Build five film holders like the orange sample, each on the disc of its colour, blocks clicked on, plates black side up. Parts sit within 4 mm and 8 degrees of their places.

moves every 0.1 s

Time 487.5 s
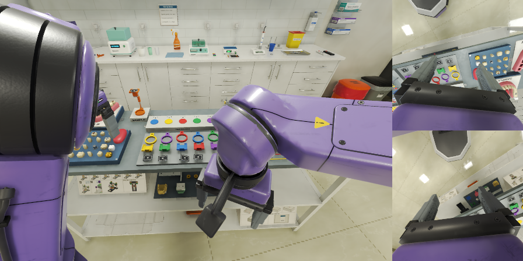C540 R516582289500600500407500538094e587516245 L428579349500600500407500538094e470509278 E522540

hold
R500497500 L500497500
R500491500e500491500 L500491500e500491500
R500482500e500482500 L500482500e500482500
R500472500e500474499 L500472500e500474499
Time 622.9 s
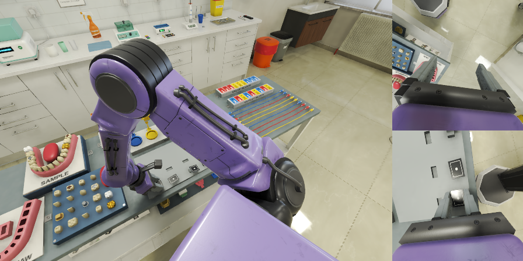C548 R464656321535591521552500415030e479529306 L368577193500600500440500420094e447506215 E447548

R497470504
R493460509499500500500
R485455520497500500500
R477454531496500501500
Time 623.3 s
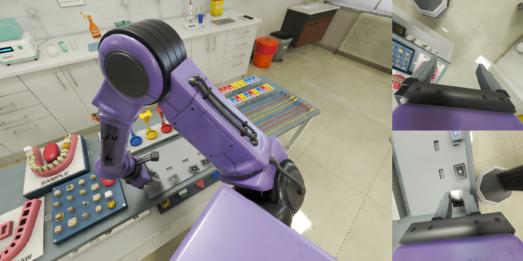C548 R462645323534592520552499415030e485523307 L368577193500600500440500420094e447506215 E447548

R471456539496501501500
R468457543496501501500
R467457544496501500500
R467456544496500500500
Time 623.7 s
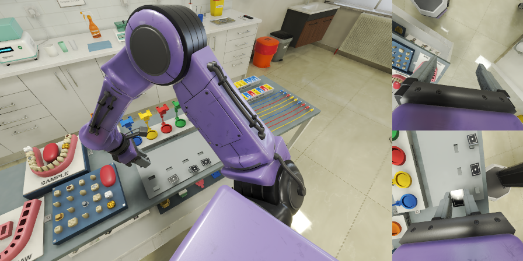C548 R452632335533593515551496414030e491521314 L368577193500600500440500420094e447506215 E447548

R467456544497500501500
R467457544497500501500
R467462547497500501500
R466469550497500501500
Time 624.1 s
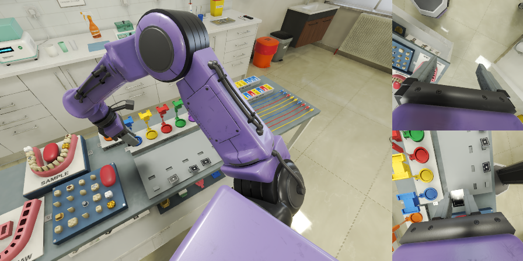C548 R441618350533594512551493415030e491524320 L368577193500600500440500420094e447506215 E447548

R465481554
R466492555
R471499549
R478503538
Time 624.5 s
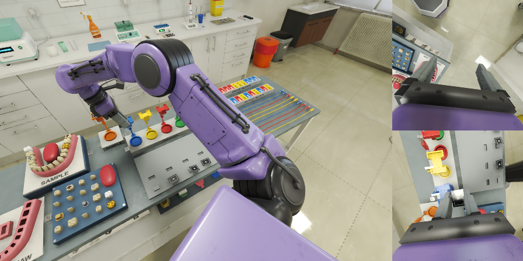C548 R431613366533594509551491415030e485537325 L368577193500600500440500420094e447506215 E447548

R486503523
R493502511
hold
hold
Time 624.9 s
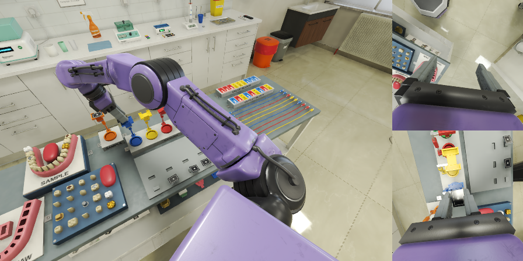C548 R427614372532594510552491415030e481545327 L368577193500600500440500420094e447506215 E447548

hold
hold
R504504502
R508507503500501501500
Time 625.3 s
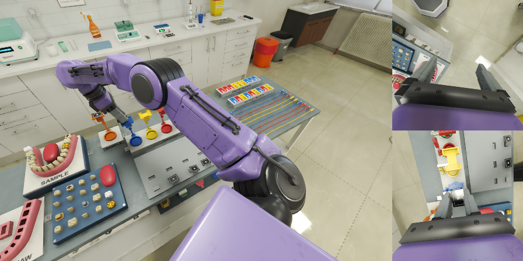C548 R427614372532594510552492415030e481544327 L368577193500600500440500420094e447506215 E447548

R509508504
R507507503
R505504503
R504503503501500500500
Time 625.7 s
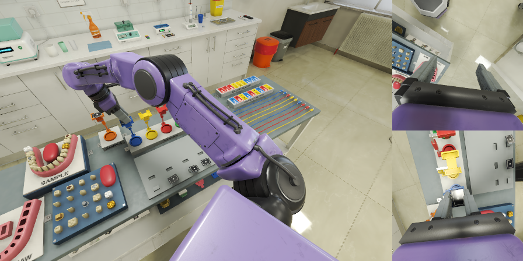C548 R429616373532594510551492414030e483543328 L367577193500600500440500420094e447506215 E447548

R502502503503500499500
R500502502507500499500
R500502501511500498500
R500503500513501498500
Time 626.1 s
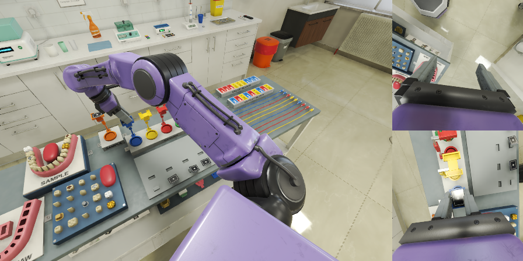C548 R430617374532593515551496414030e482542326 L368577193500600500440500420094e447506215 E447548

R499502499510501498500
R499501499506501499507
hold
hold
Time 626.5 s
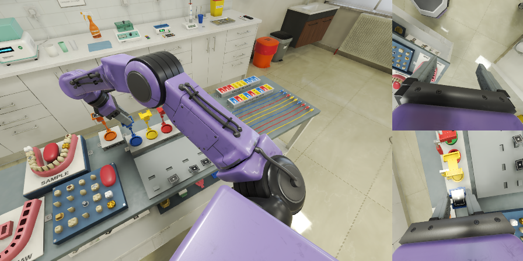C548 R430618374534591523550503413037e481540324 L368577193500600500440500420094e447506215 E447548

hold
hold
R500500499
hold
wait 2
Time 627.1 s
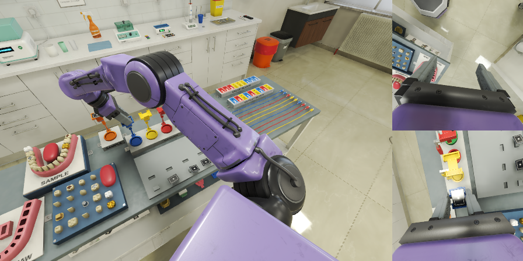C548 R430618374534591523550503413037e481540324 L368577193500600500440500420094e447506215 E447548

R501490500
R502482497
R509480484500499500500e512476495
R518486469e519464490
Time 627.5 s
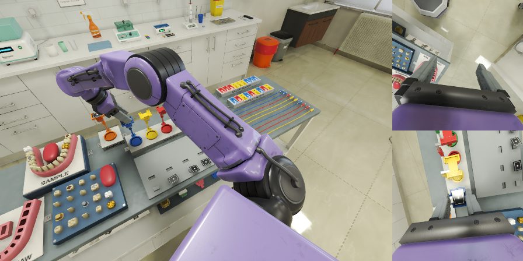C548 R430615373534591523550503413037e482538323 L368577193500600500440500420094e447506215 E447548

R528494454500498499500
R535500447499498499509
R540511448499498499500
R543522453499498499500
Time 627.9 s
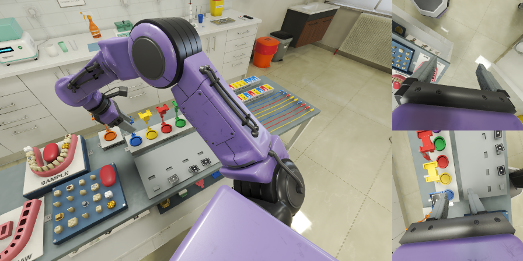C548 R440613358534591524552503415046e490524317 L367577193500600500440500420094e447506215 E447548

R545533459499498499500
R545540464498498499500
R545543466
R545544468498498500500e504495497
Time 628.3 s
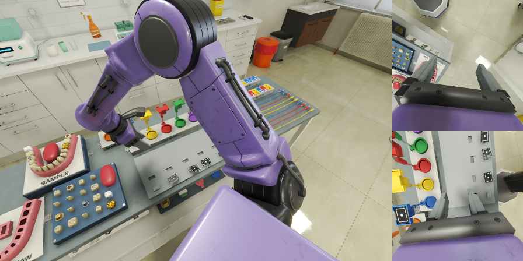C548 R454624346534591524554502416046e494518314 L368577193500600500440500420094e447506215 E447548

R545544467499498500500e500498496
R545544467499498500500
R545543467499498500500
R543542469499498499500
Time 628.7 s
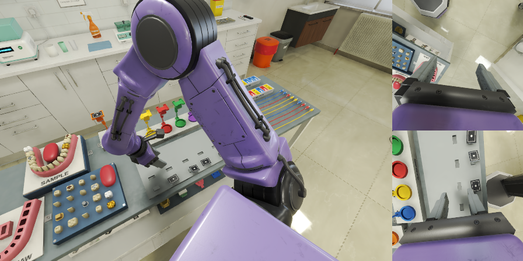C548 R468638336533591524556501417046e493518312 L368577193500600500440500420094e447506215 E447548

R536535474
R528527479499499499500
R518517487499499500500
hold
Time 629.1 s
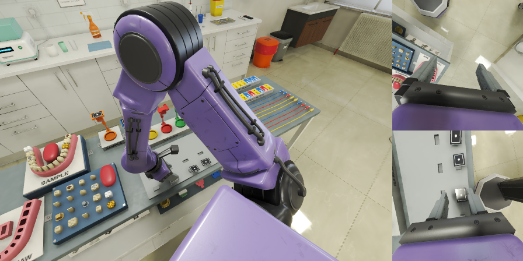C548 R478648329534591524557500418046e489520308 L368577193500600500440500420094e447506215 E447548

hold
hold
hold
hold
R500507500
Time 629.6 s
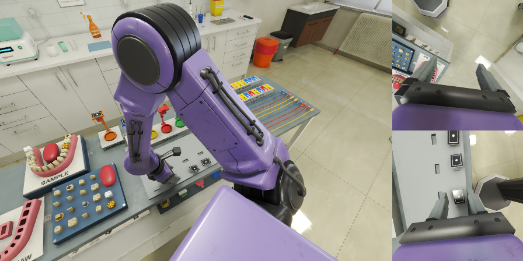C548 R479649328533591523558500418046e488520308 L368577193500600500440500420094e447506215 E447548

R500515500
R500521500
R499522500
R499516500
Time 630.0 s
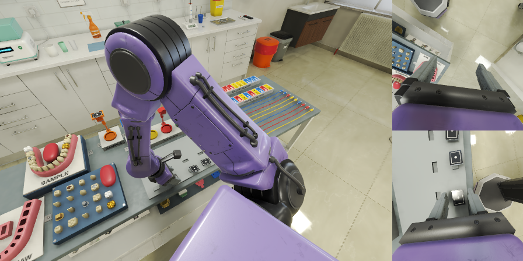C548 R479654328534591523557500418046e484524308 L368577193500600500440500420094e447506215 E447548

hold
hold
R500500500500501501482
R500500500
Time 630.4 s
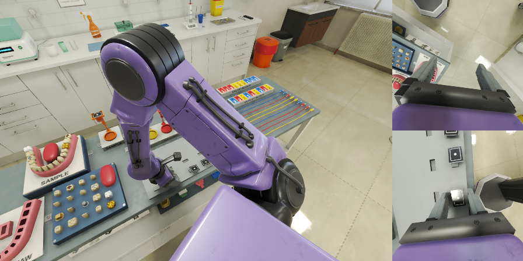C548 R479656328534591523557500418046e483526308 L368577193500600500440500420094e447506215 E447548

hold
R500500500500500500500
hold
hold
R500492500
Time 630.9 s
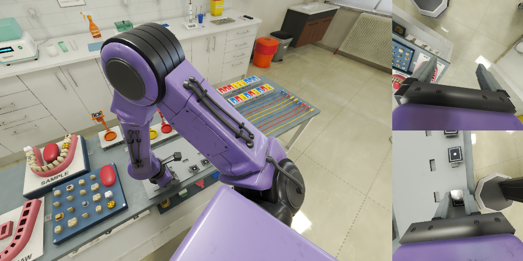C548 R479656328533591523557500418030e483526308 L368577193500600500440500420094e447506215 E447548

R500483501
R497470504499500500500
R494461510498501500500
R486455522497502500500
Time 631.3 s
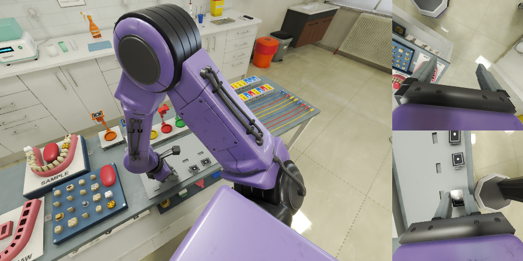C548 R477647330533592522557499418030e489520309 L368577193500600500440500420094e447506215 E447548

R479455534496503501500
R473455542496503501500
R471456546496502501500
R470456547496502500500e522501523
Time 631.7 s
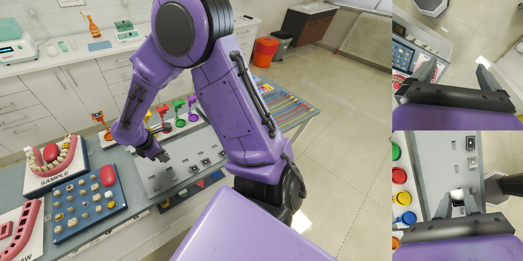C548 R469633342533593517554496416030e500516316 L368577193500600500440500420094e447506215 E447548

R470457547497502500500e516505522
R470457547497503500500e510508520
R470458548497502501500e503510517
R469462550497502501500e495515517
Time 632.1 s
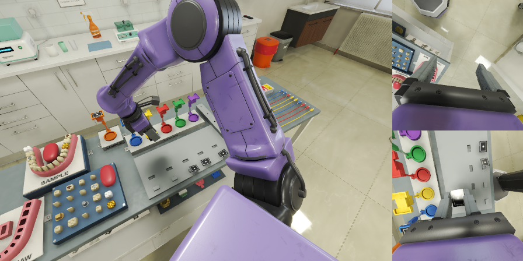C548 R460619357533594513552493415030e504518323 L367577193500600500440500420094e447506215 E447548

R468469553497502501500
R467480556
R467491556
R471499549
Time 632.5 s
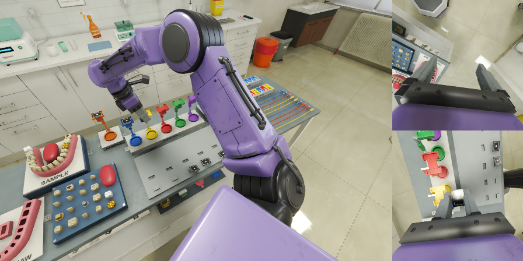C548 R450613372532594509551491414030e499526329 L368577193500600500440500420094e447506215 E447548

R477503539
R486503524
hold
hold
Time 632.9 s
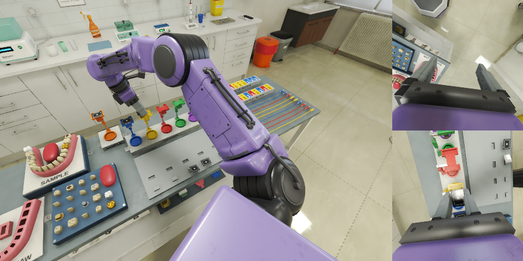C548 R445614382533594509551491414030e493535332 L368577193500600500440500420094e447506215 E447548

hold
hold
hold
R503504502
